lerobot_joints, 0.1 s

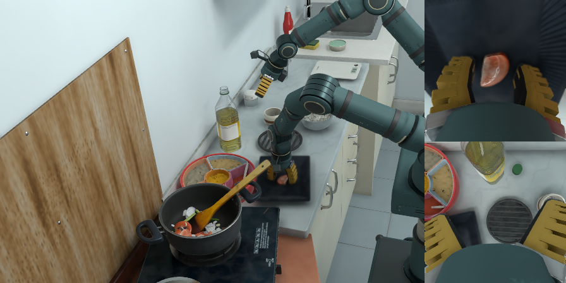R joints -4 37 1 89 -34 28 16, 702 -154 265, 52 9 -85, 17 -98 0, 87. L joints -4 61 7 94 -46 38 -45, 568 53 20, 0 0 -100, 100 -4 0, 51. Torso joints 172. Camera 85 1519 1212, 38 -75 -55, -92 -38 -12
{"right_j1.pos": -4.1, "right_j2.pos": 36.5, "right_j3.pos": 1.2, "right_j4.pos": 88.9, "right_j5.pos": -34.0, "right_j6.pos": 27.7, "right_j7.pos": 15.9, "right_grip.pos": 100, "left_j1.pos": -4.2, "left_j2.pos": 60.6, "left_j3.pos": 7.4, "left_j4.pos": 93.8, "left_j5.pos": -45.9, "left_j6.pos": 38.4, "left_j7.pos": -44.8, "left_grip.pos": 58, "t1.pos": 172.4}

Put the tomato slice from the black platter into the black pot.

{"right_j1.pos": -4.1, "right_j2.pos": 36.6, "right_j3.pos": 1.2, "right_j4.pos": 88.9, "right_j5.pos": -34.0, "right_j6.pos": 27.7, "right_j7.pos": 15.9, "right_grip.pos": 100, "left_j1.pos": -4.2, "left_j2.pos": 61.0, "left_j3.pos": 7.1, "left_j4.pos": 93.7, "left_j5.pos": -46.1, "left_j6.pos": 38.0, "left_j7.pos": -44.7, "left_grip.pos": 56, "t1.pos": 172.5}
